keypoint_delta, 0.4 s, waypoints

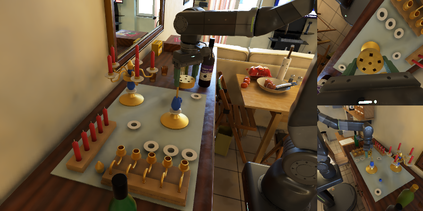R 119 337 704, 0 100 0, -85 0 -53, 73. Base. Camera 563, 2 54 84, 100 -4 0

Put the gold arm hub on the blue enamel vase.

R479506531496499499506500505
